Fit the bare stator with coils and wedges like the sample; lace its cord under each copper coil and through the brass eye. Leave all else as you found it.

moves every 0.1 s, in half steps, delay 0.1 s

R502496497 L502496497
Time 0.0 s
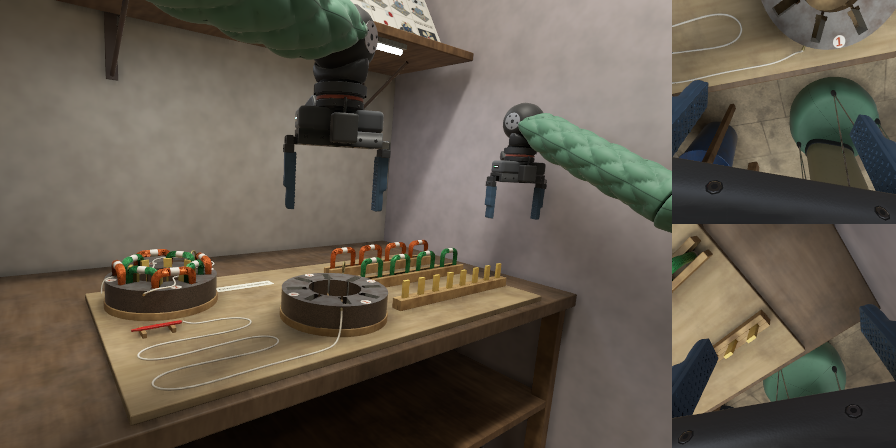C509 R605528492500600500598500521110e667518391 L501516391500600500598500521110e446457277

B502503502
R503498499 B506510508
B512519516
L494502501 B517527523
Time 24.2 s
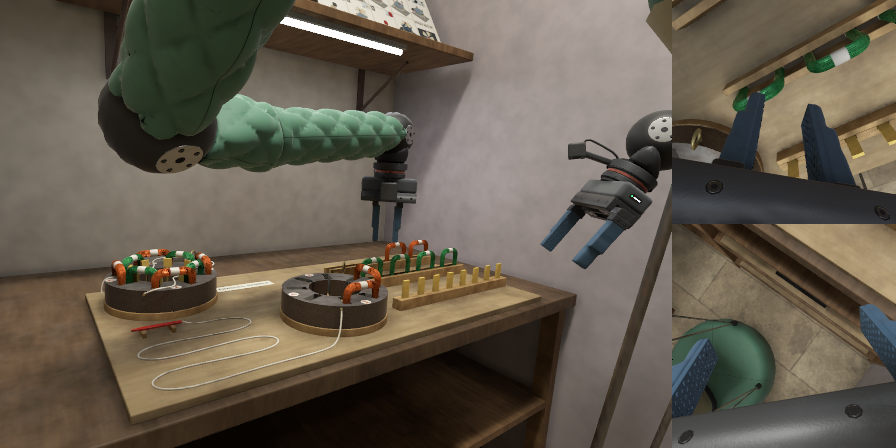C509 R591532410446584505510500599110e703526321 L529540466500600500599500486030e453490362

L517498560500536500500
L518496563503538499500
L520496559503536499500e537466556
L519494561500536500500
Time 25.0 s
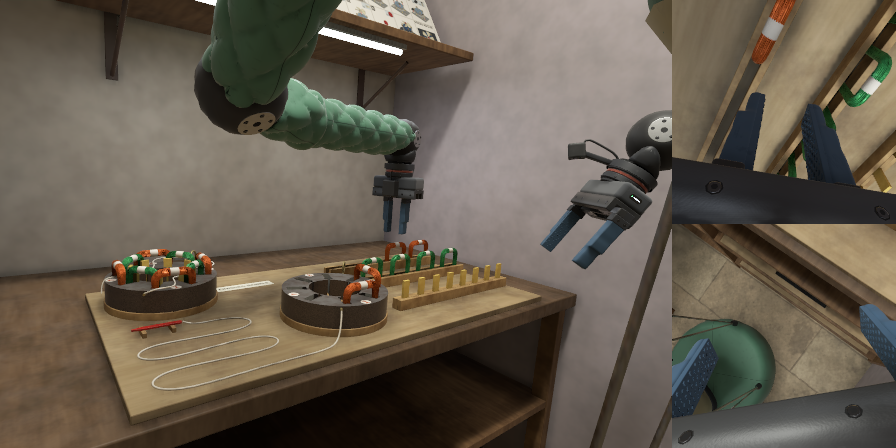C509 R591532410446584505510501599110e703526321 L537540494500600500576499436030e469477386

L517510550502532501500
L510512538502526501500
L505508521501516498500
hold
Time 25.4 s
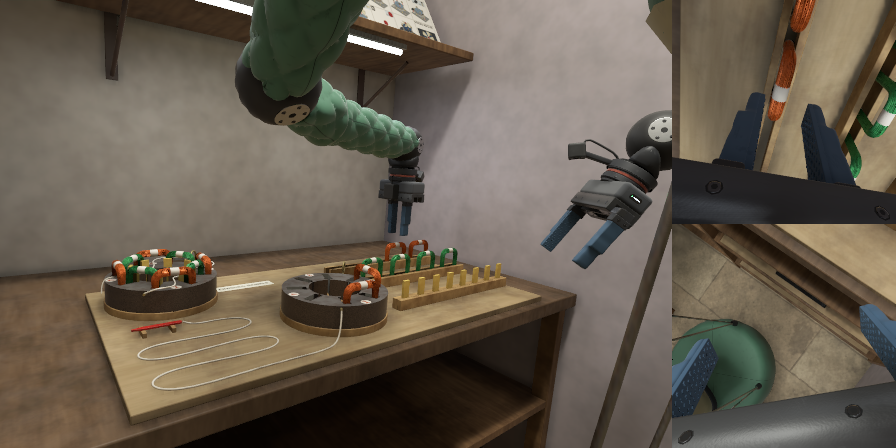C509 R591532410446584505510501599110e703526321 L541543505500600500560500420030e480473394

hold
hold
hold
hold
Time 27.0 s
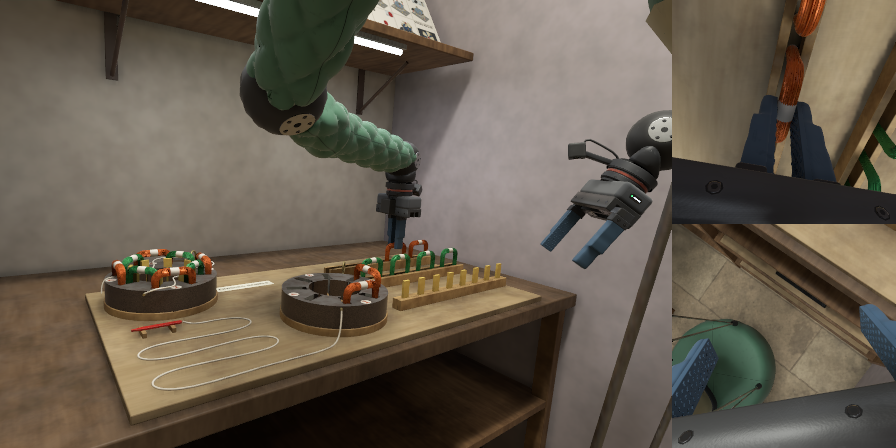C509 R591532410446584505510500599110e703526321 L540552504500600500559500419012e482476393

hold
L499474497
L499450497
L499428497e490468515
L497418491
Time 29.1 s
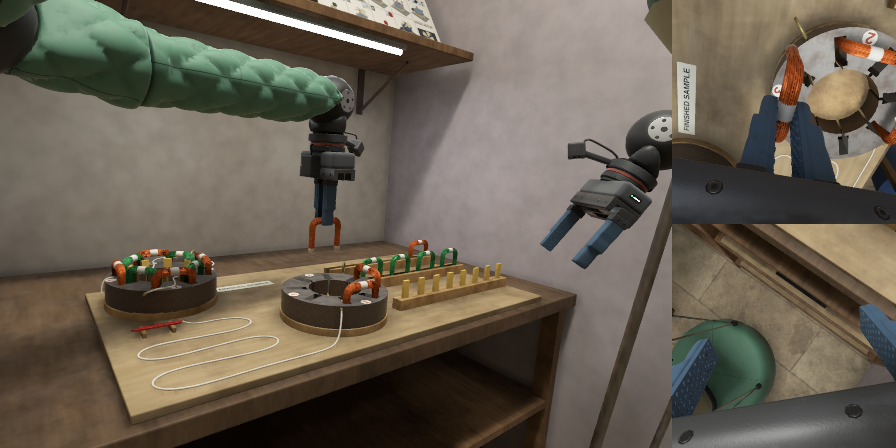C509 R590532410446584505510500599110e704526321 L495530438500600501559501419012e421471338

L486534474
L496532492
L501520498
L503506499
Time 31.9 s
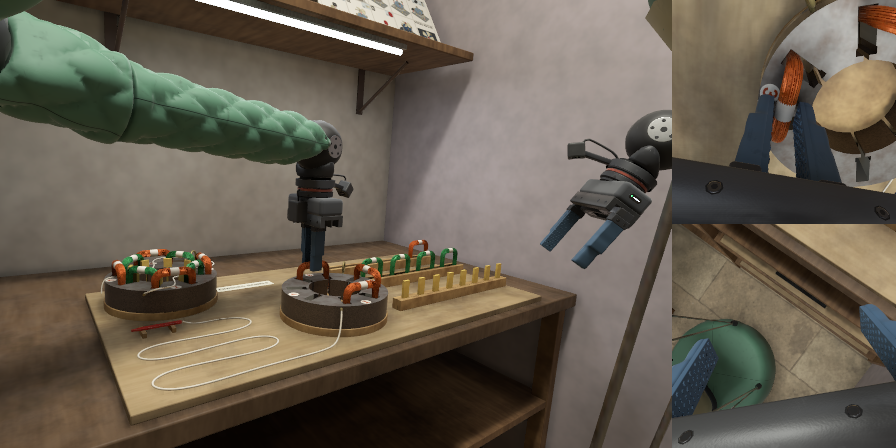C509 R590532410446584505510500599110e703526321 L492549433500600500559500419021e421477330

hold
hold
L503472499500500500509
L508448506
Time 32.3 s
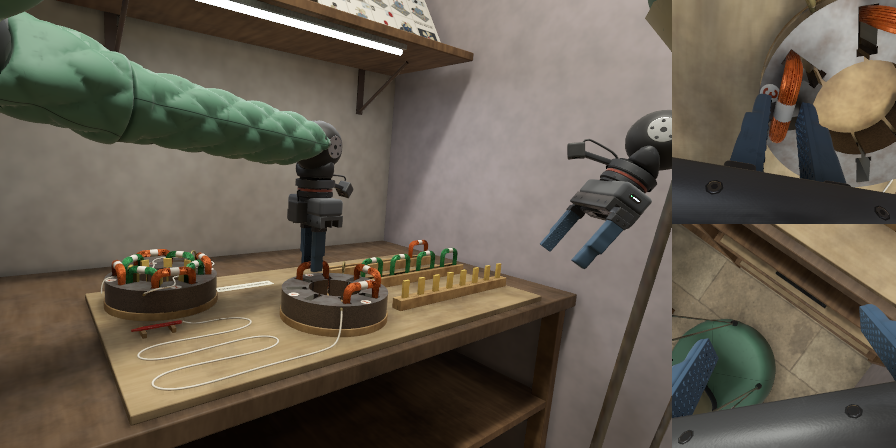C509 R590532410446584505510500599110e703526321 L492549433500600500559500419021e421477330

L525452531
L549472557
L562488576
L566494581e557508594
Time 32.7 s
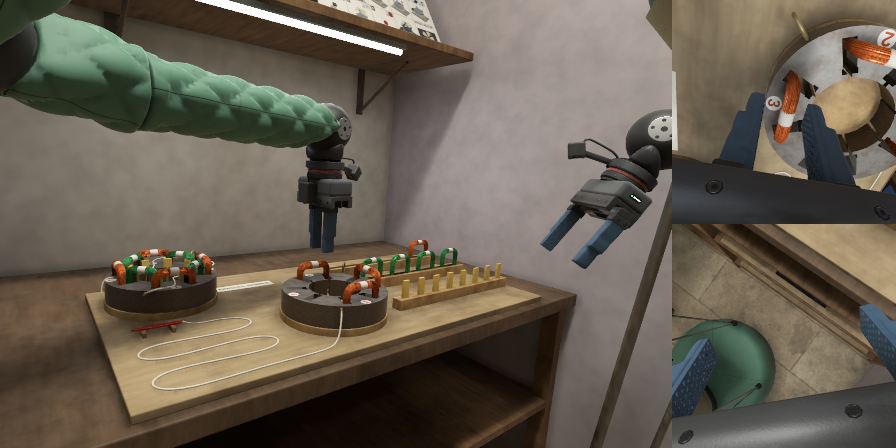C509 R590532410446584505510500599110e703526321 L496541438501600501559500419030e424476338

L570496583
L568496582
L566494581
L565496580
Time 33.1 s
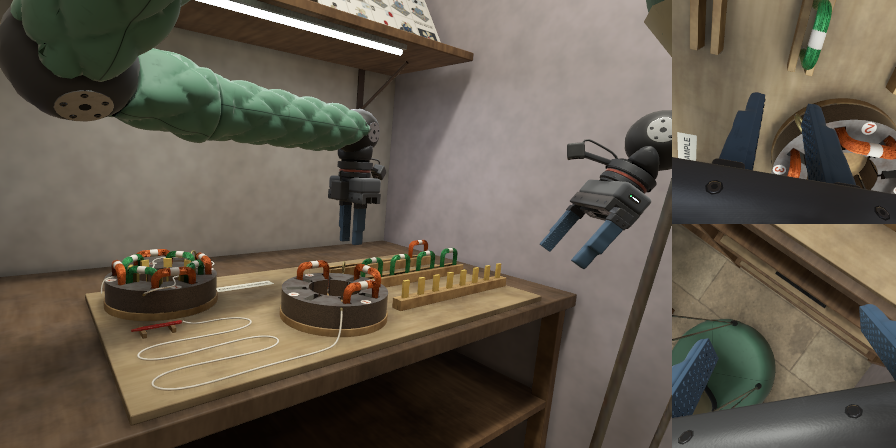C509 R591532410446584505510500600110e703527321 L512541459500600500559500419030e437478357

L565496580
L568496582
L566496581
L567496583e590484577
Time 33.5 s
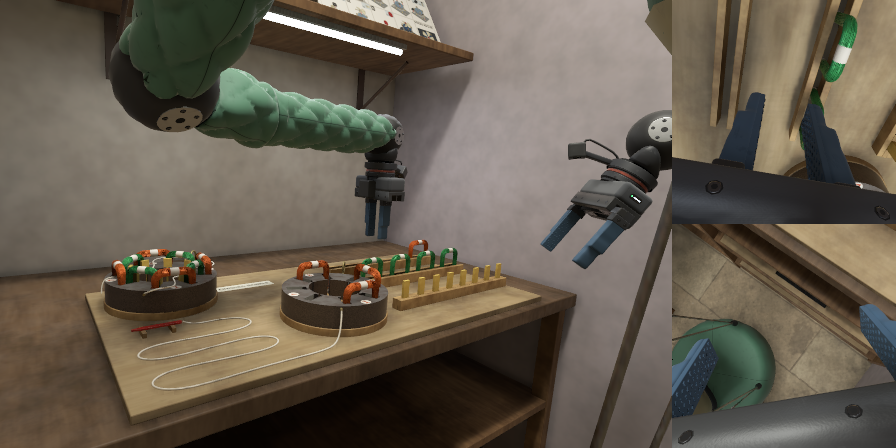C509 R591532410446584505510500599110e704526321 L526540477500600500559500419030e454478374

L563496581e593480577
L565496580e598480573
L565498580
L563496581
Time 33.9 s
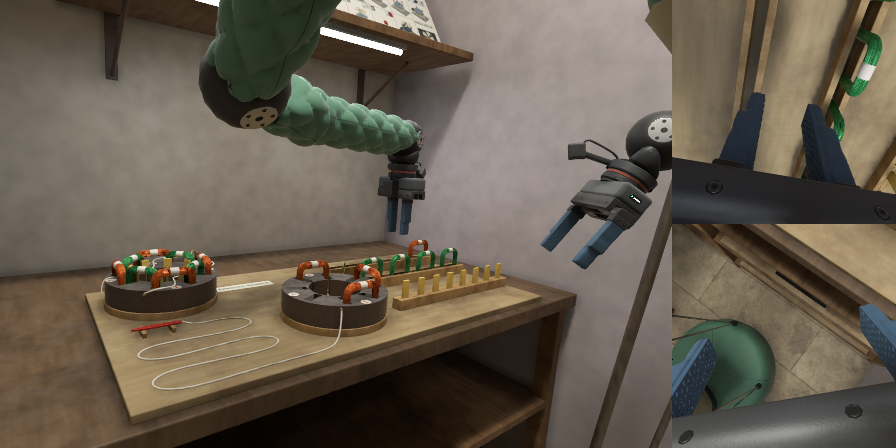C509 R591532410446584505510501599110e703526321 L541541496500600499559499419030e473475389

L561500575
L552504566
L539510550
L528514533
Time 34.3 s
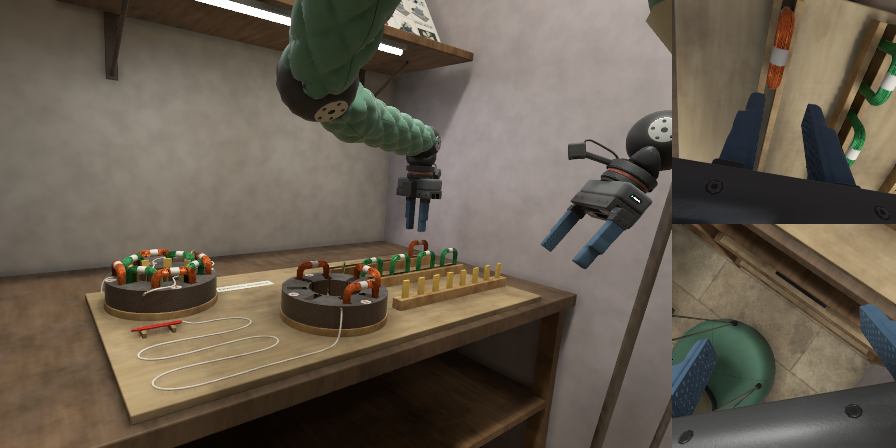C509 R591532410446584505510500599110e703526321 L554541513500600499559499420030e495470401

L512510515
hold
hold
hold
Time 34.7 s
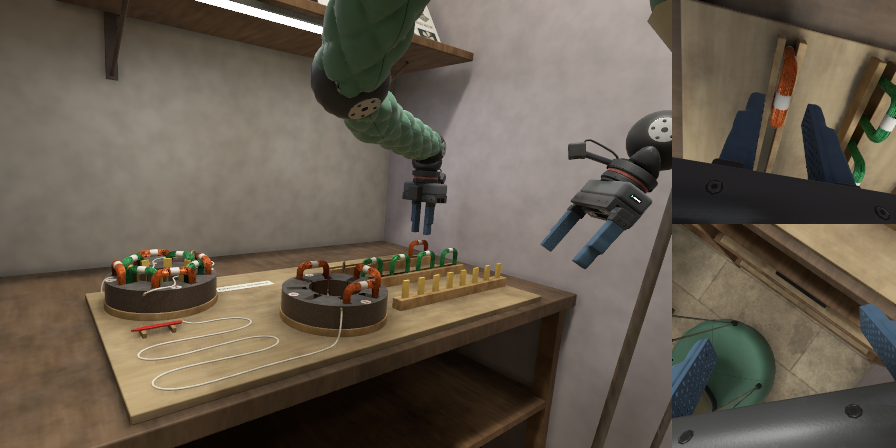C509 R591532410446584505510500600110e703526321 L558544518500600500559500419030e504469404

hold
hold
hold
hold
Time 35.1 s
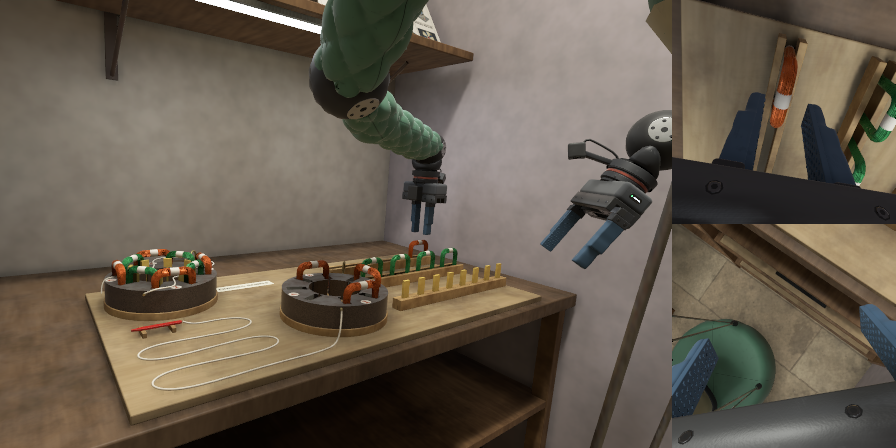C509 R591532410446584505510500599110e703526321 L558544518500600500559500419030e504469404

L494512494
L490528491
L491532492
L494526494
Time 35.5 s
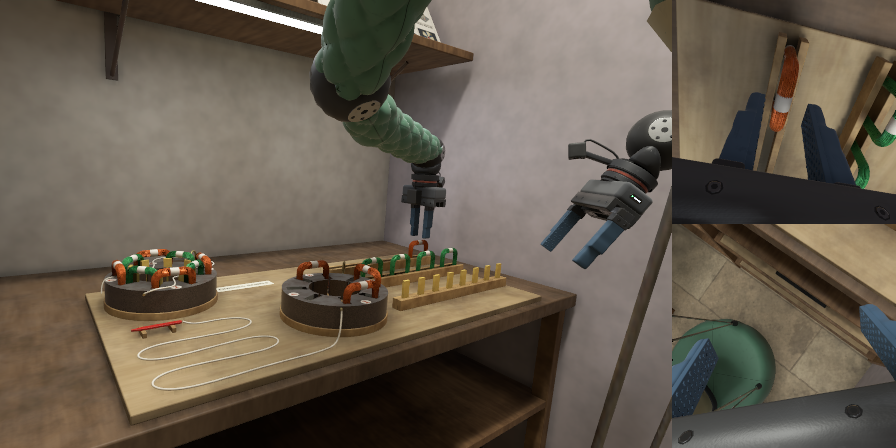C509 R591532410446584505510500599110e703526321 L558546518500600500559500419030e504470404

L498514496
L499504497
hold
hold
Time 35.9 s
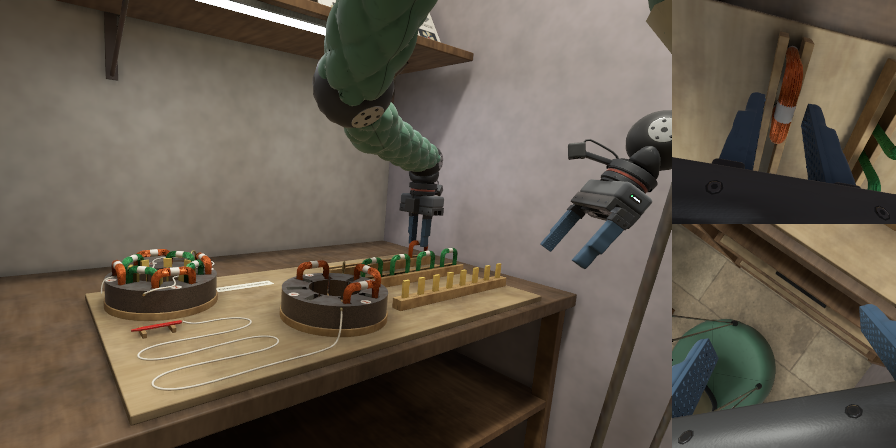C509 R591532410446584505510500599110e703526321 L557552517500600500559500419030e505472403

L498496496500500500470
hold
hold
hold
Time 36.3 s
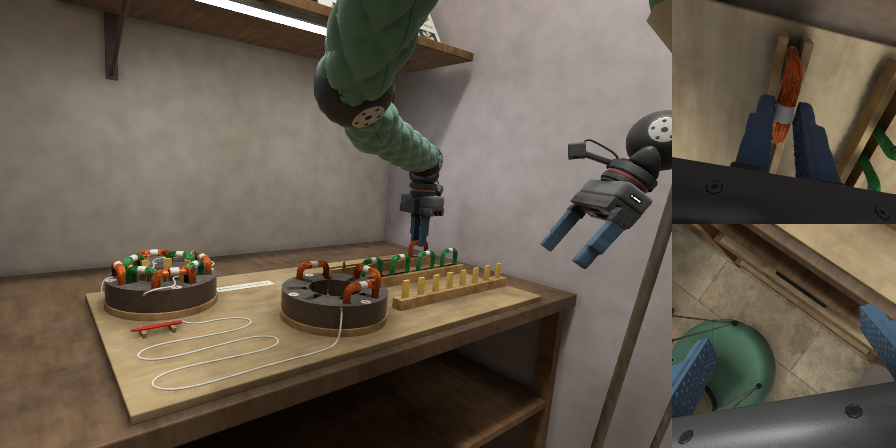C509 R591532410446584505510500599110e703526321 L557552517500600500559500419013e505472403

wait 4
L496494495
hold
hold
hold
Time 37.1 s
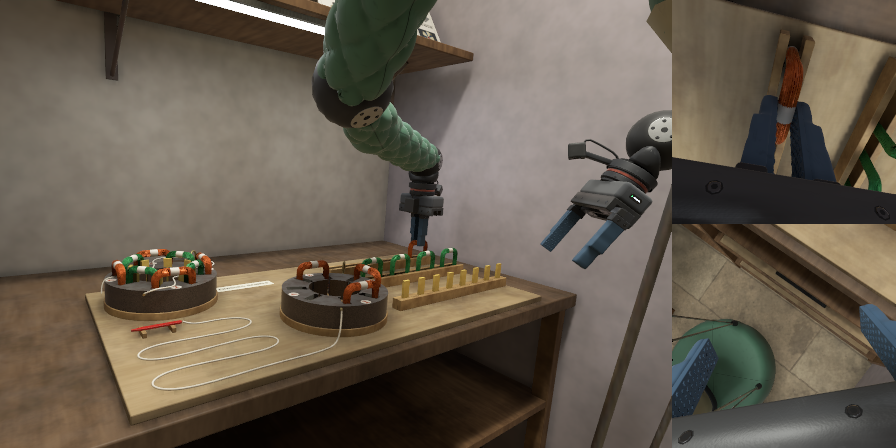C509 R591532410446584505510500599110e703526321 L556552517500600500559500419012e505472403

L499476497
L499452497500498500500e499478512
L499432497500494500500e491470513
L497418493500490500500
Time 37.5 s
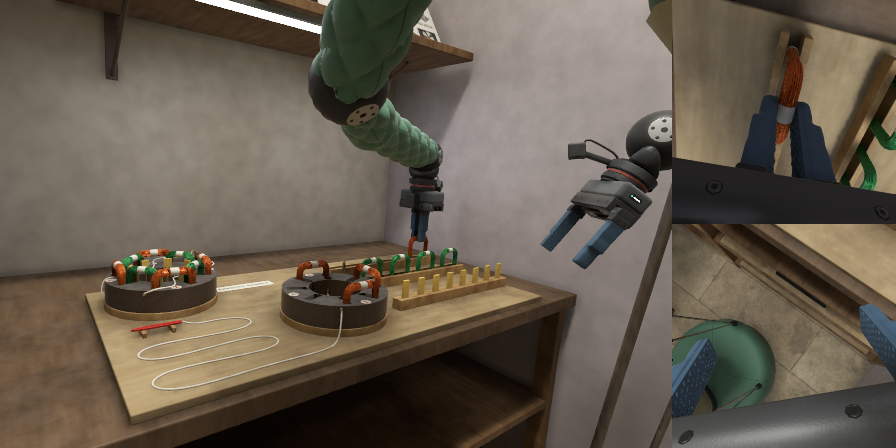C509 R591532410446584505510501599110e703526321 L556547517500600500560500420012e503470403

L487418477500482500500
L474428456500472500500
L458454433498468499500
L446480415498466499500
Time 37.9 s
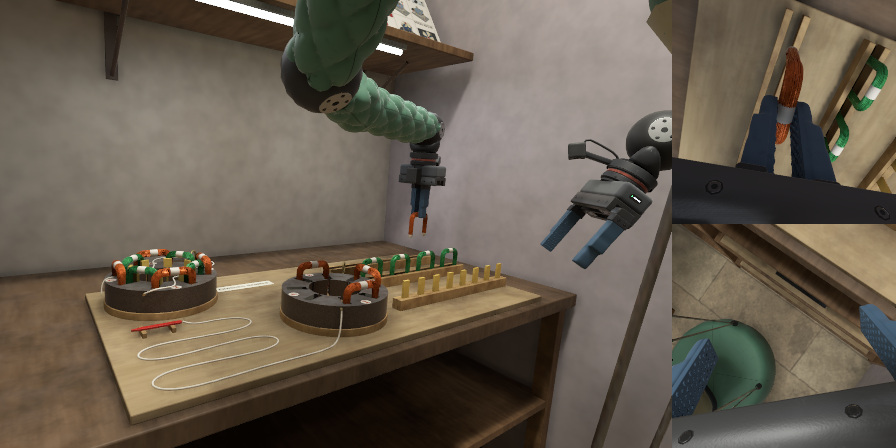C509 R591532410446584505510501600110e703527321 L554531512499600501570501429012e491468402

L441496405498464499500e415536443
L444500404498464499500e422534440
L444498407498464499500e429534438
L444500404499464502500
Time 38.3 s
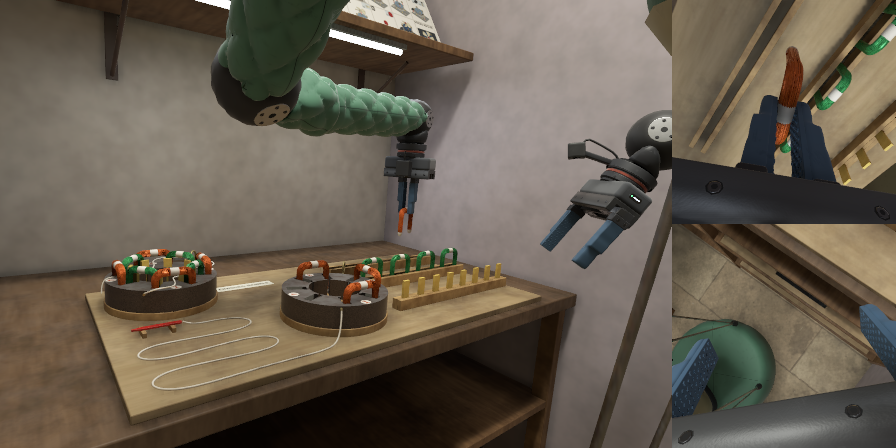C509 R591532410446584505510500599110e703527321 L542529494500600501586500449012e471475389

L444500407500466500500
L443500406498466499500
L441500405498464499500
L443500409498464499500
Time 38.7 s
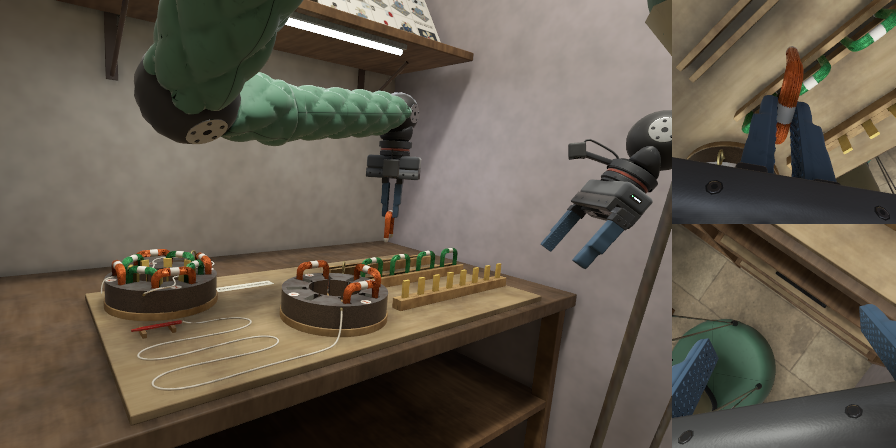C509 R591532410446584505510500600110e704527321 L530529473500600501597500474012e455482371

L442500408500464500500
L442500403499464502500e445514417
L444498404497466501500
L444498407498466499500
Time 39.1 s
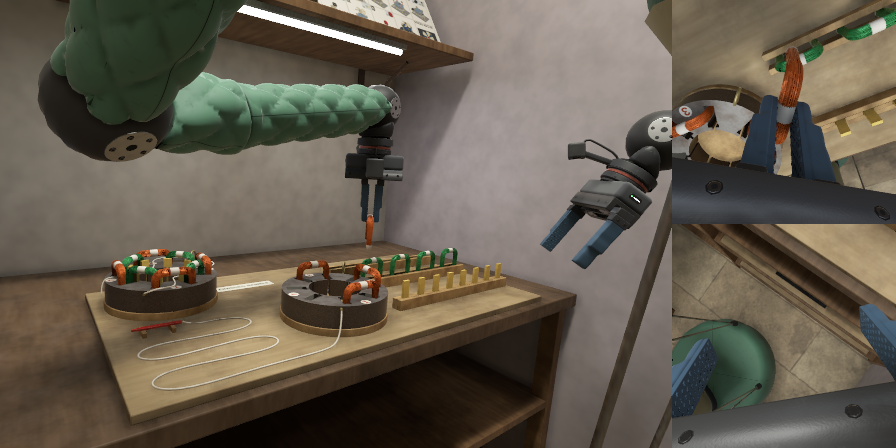C509 R591532410446584505510500600110e704526321 L517529453500600501600500502012e442487353

L442500408500464500500
L441498405500464500500
L443496409498466499500
L443498409498464499500
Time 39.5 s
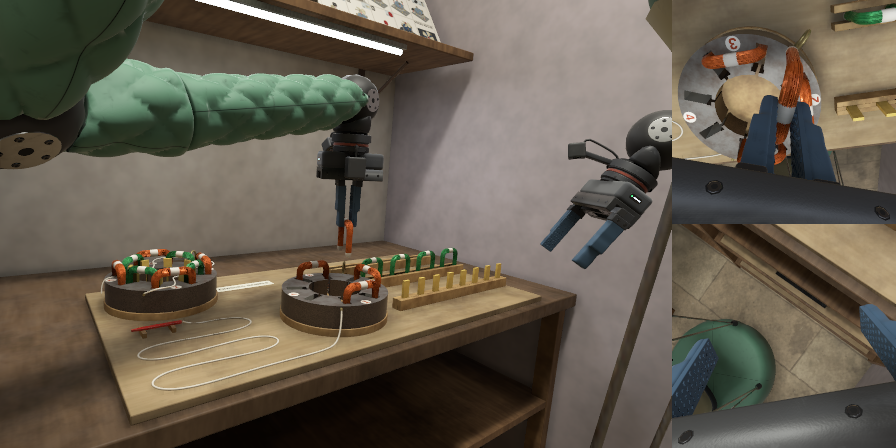C509 R591532410446584505510500599110e704526321 L506529436500600501597500525012e432490332

L447498411500466500500
L450500416499468502500e463486412
L461514433499474502500
L474528456500482500500
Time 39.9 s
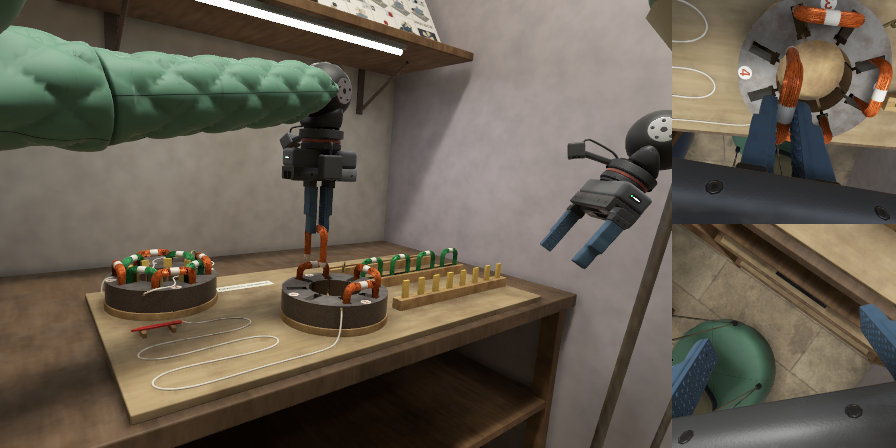C509 R590532410446584505510500599110e703526321 L493529414500600500585500552012e423488310

L488536478500490500500
L499532494
L504518501
hold
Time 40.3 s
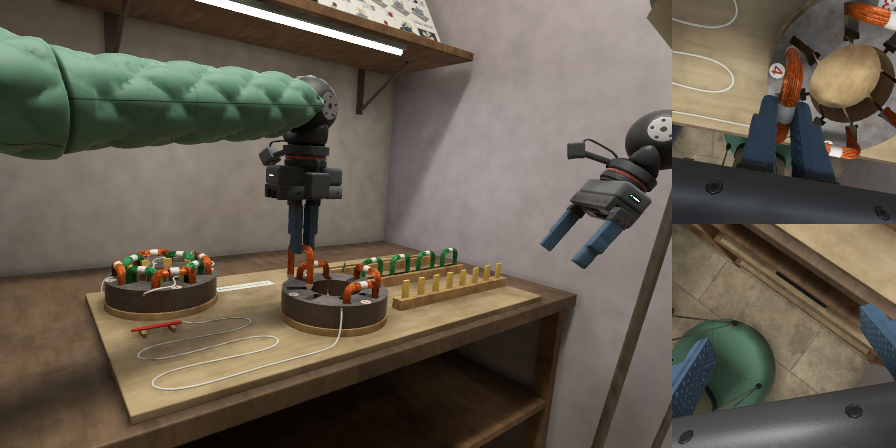C509 R590532410446584505510500599110e703526321 L489537408500600500580500559012e422489302

L503496499
hold
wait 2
L503498499
L504498501
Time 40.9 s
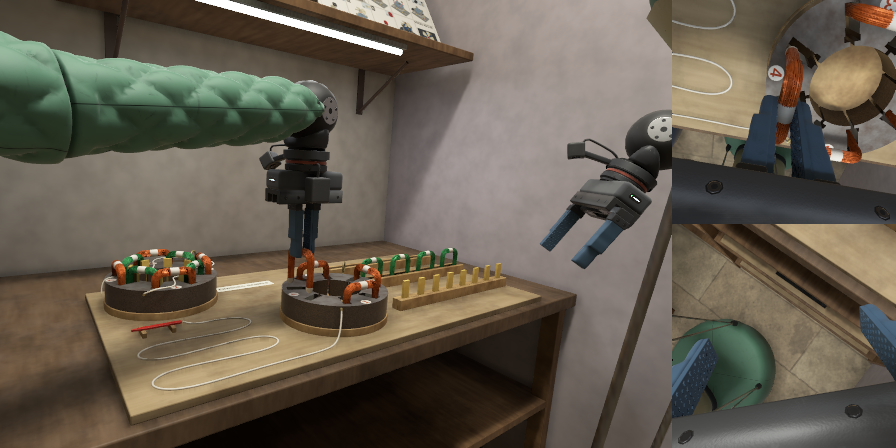C509 R590532410446584505510500600110e703526321 L489537408500600500581500559012e422489302

hold
L503496499
hold
hold
L502502501
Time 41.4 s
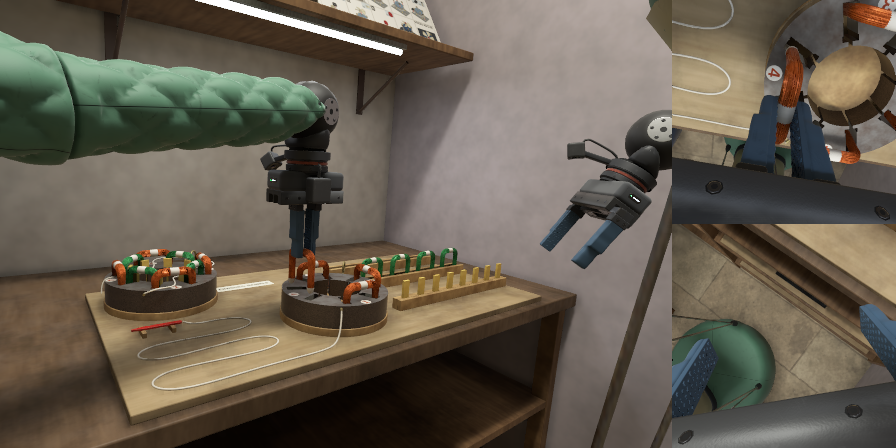C509 R590532410446584505510500599110e703526321 L490537408500600500581500559012e422489302

L502508501
L502510501
L501512498
L501516498
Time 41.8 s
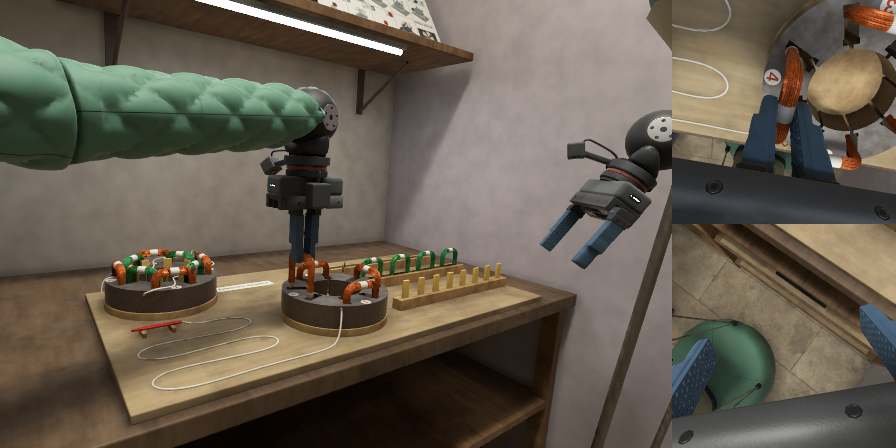C509 R590532410446584505510500599110e703526321 L489540409500600500581500559012e423490302

L501520498
L501522498
L501522498
L503520499
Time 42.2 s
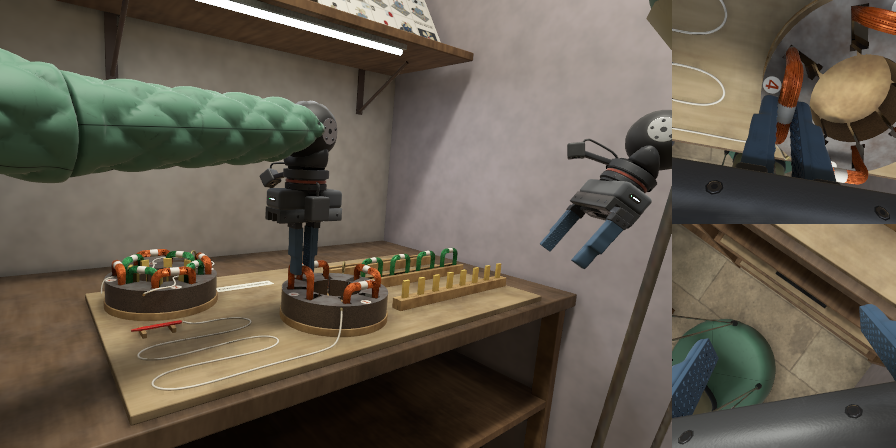C509 R590532410446584505510500599110e703526321 L489545409500600500581500559012e424491301

L503518499
L501510498
L501504498500500500510
L501500498500500500509
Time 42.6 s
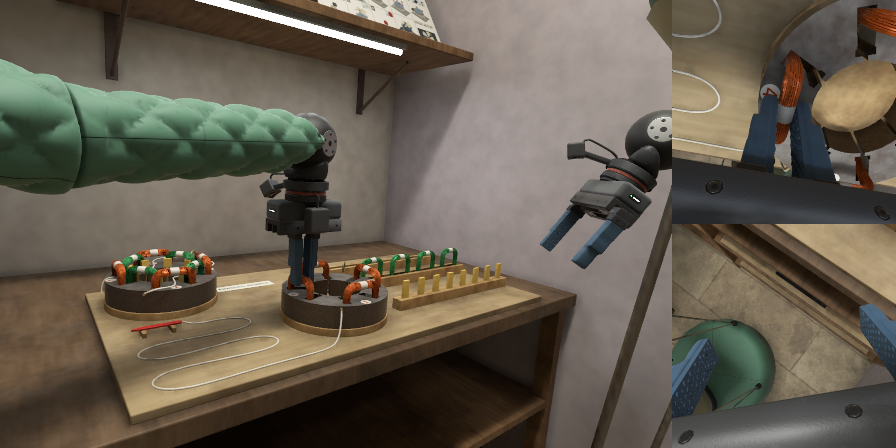C509 R590532410446584505510500599110e703526321 L489549409500600500581500559012e425493301

hold
hold
hold
hold
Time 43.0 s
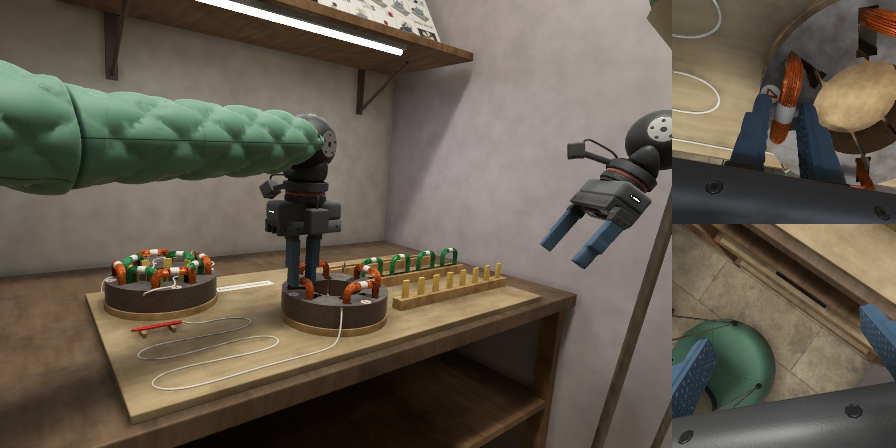C509 R590532410446584505510500599110e703526321 L489549409500600500581500559021e425493301

L503474499500502500507
L504454501500508500500
L512456515500520500500
L520468531500532500500e499486552
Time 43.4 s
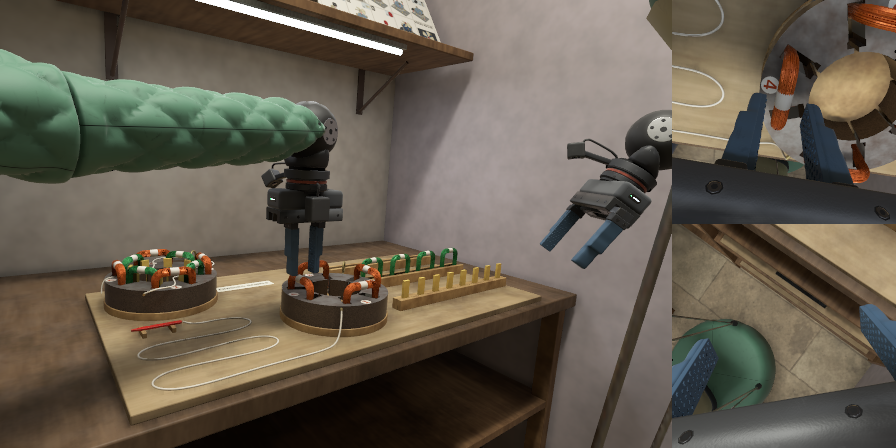C509 R590532410446584505510500599110e703526321 L490543409500600500583500555028e424492302

L528482538499538502500
L530492542500538500500
L531498543500536500500
L530496542500536500500
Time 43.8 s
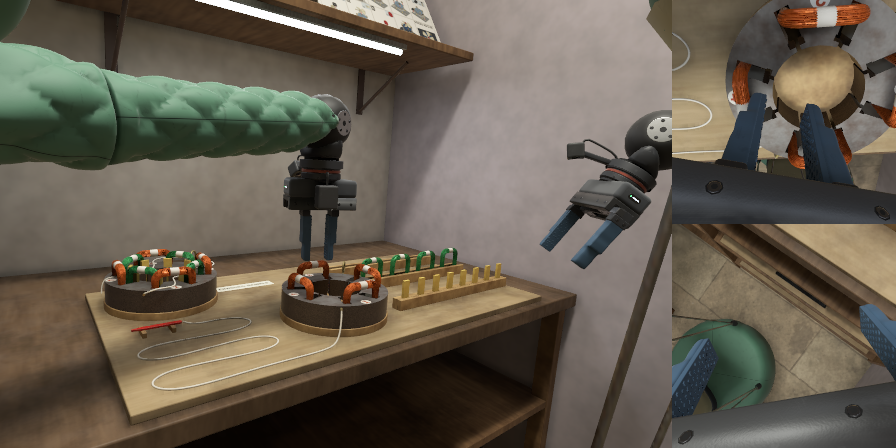C509 R590532410446584505510500599110e703526321 L495540418500600500595500530028e425490313

L530496542500536500500
L530496542500538500500
L530498542500538500500
L529496543501536498500
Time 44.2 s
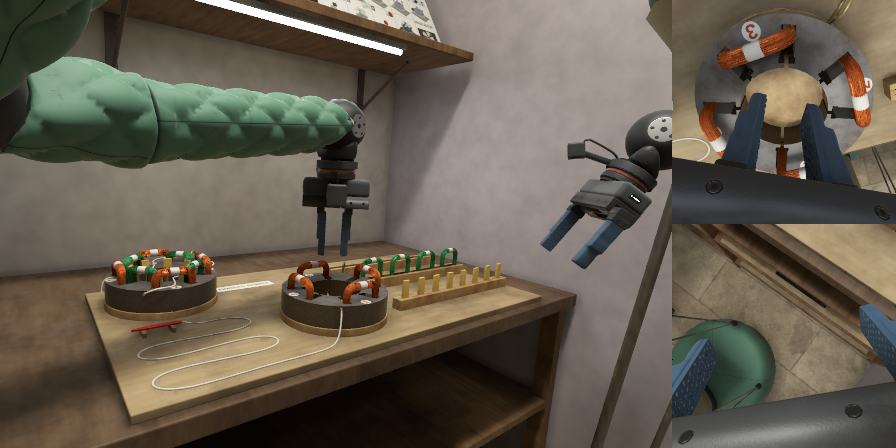C509 R590532410446584505510500599110e703526321 L502540428500600499600500502028e428489325

L528498541500536500500
L530498542502536501500
L530496542502536501500
L530496542500536500500
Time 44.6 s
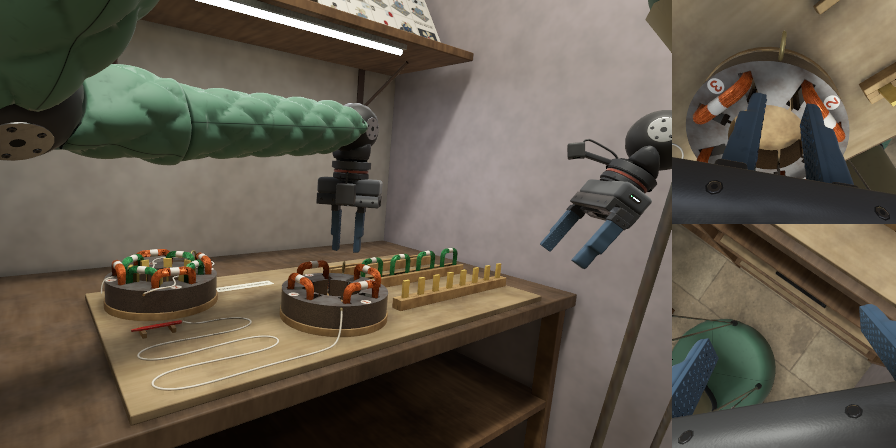C509 R591532410446584505510500599110e703526321 L508541438500600500597500474028e432488336

L529496543501538498500
L528498541501538498500
L528496541500536500500
L528498541500536500500
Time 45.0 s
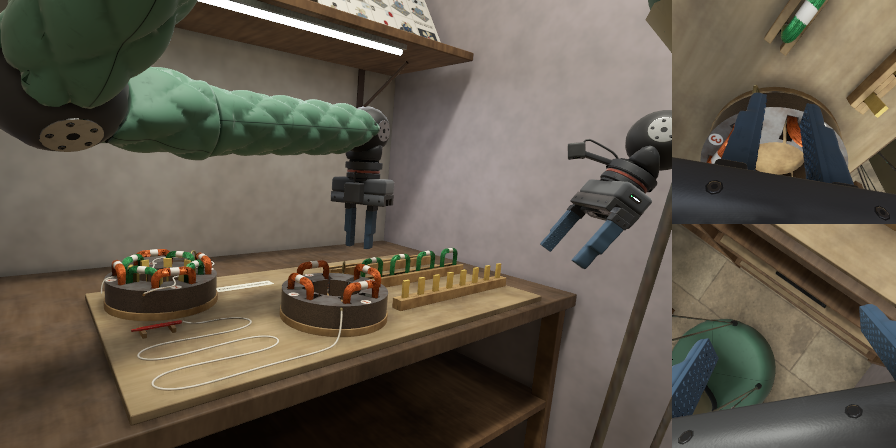C509 R591532410446584505510500599110e703526321 L514540448500600500585500448028e436486347

L527502542502536501500e525482553
L526506539502536501500
L526510537501534498500
L522514529501530498500
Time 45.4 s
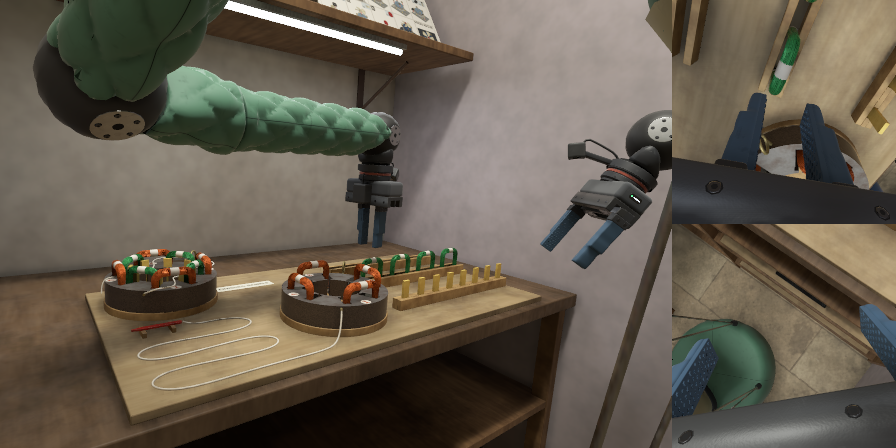C509 R591532410446584505510500599110e703526321 L520542457500600500568500427028e441482358

L510508517500518500500
L502500504500506500500
hold
hold
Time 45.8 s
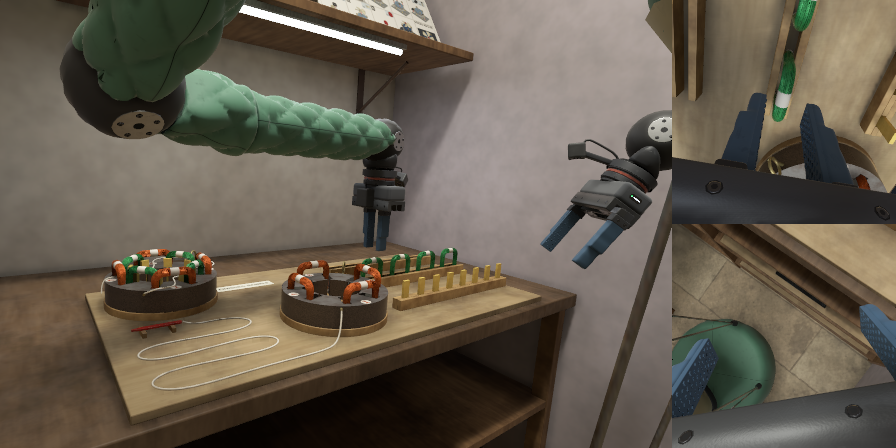C509 R591532410446584505510500600110e703526321 L523544461500600499559500419028e445481362

hold
hold
L499498497
L498498496
hold
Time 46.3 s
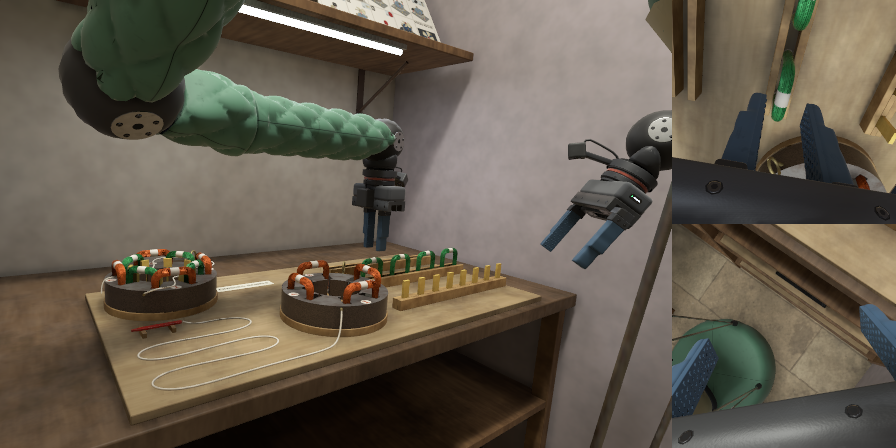C509 R591532410446584505510500599110e704526321 L523544461500600500559500420028e445482362

hold
hold
L498514496
L495530497
L498530496
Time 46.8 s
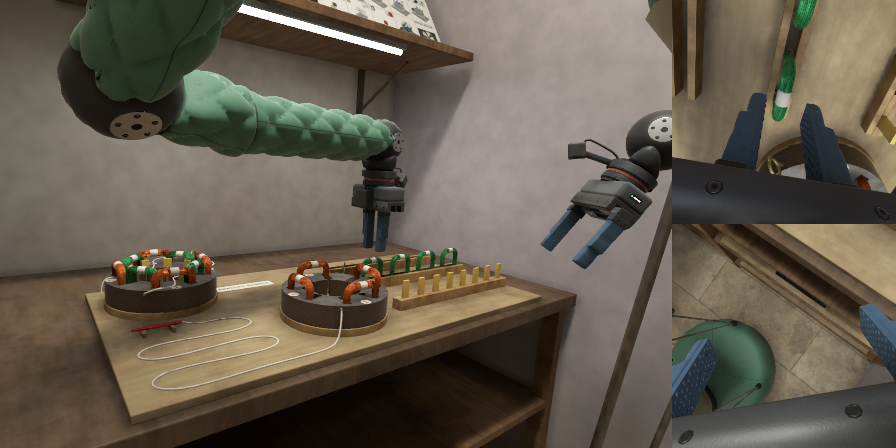C509 R591532410446584505510500599110e704526321 L522545460500600500559500420028e445482361

L499526497
L499514497
L498504496
hold
